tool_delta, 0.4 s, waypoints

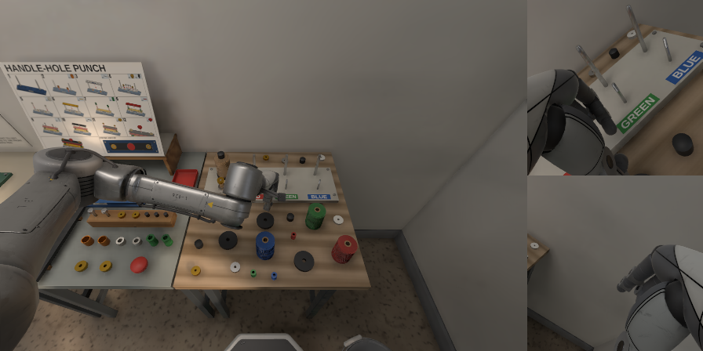R 514 197 302, 0 100 0, 0 0 100, 71, tips 9 -10 133, 17 108 136, 6 47 80, -11 44 72. L 27 576 412, 12 99 -4, -30 0 -95, 13, tips 16 -30 122, 18 -71 124, 7 -47 80, -11 -44 72. Base. Head 0 48. Camera 649, 0 74 67, 100 0 0

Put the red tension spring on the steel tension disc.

R500500500500500500501t500500500i500505499m500499501r500500500 L581566545501501486501t500500500i500500500m500499500r500500500 B500500500
